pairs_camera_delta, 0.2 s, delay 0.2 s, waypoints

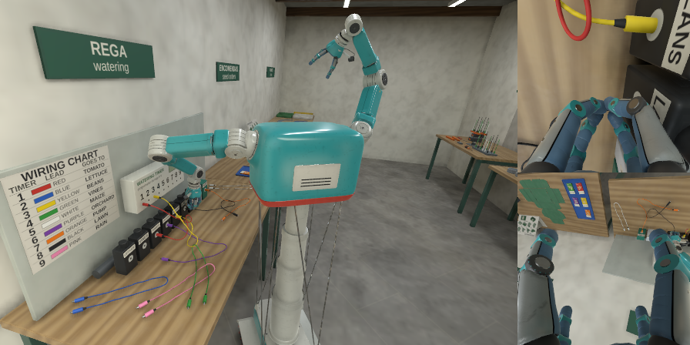R 308 -517 1248, -45 52 72, -85 0 -53, 126, tips 0 -73 123, 72 0 123, 0 72 123, -72 0 123. L -361 190 1398, -16 91 39, -83 9 -55, 6, tips 0 9 122, 3 0 121, 0 -10 122, -16 0 123. Base. Camera 777, 5 -93 -36

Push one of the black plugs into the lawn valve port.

R: position x=+0 y=+0 z=-1 | L: position x=+3 y=-8 z=-4 rotation rx=+0.0 ry=+0.0 rz=+0.0 grip=-6 thumb thumb_x=+0 thumb_y=-16 thumb_z=-10 index index_x=-17 index_y=+0 index_z=-14 middle middle_x=+0 middle_y=+21 middle_z=-14 ring ring_x=+25 ring_y=+0 ring_z=-16 | base forward=+0 left=+0 turn_left=+0.0
